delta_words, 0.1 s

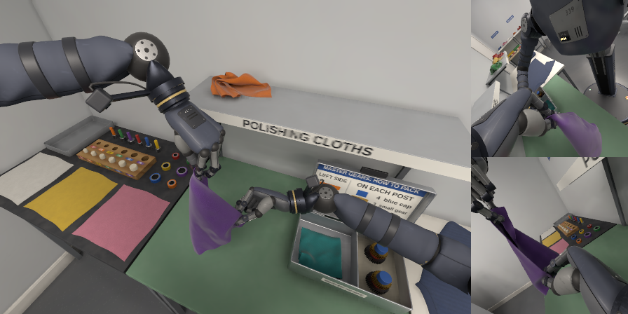R 6 469 275, -77 31 -56, -59 0 80, 0, tips 16 40 125, 26 47 125, 7 49 126, -10 43 56, -22 42 51. L -70 306 283, -1 100 0, -82 -1 58, 0, tips 14 -41 125, 23 -48 125, 6 -52 126, -10 -43 56, -22 -42 51. Head 0 43. Camera 720, 0 68 73, 100 0 0

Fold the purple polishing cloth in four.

R right 9 away 3 tipaway 2 ccw 1 tipright 3 open 1t503530486i493488494m497485491r500500500l500500500 L left 5 down 3 away 2 ccw 8t504469485i496514494m498516491r500500500l500500500
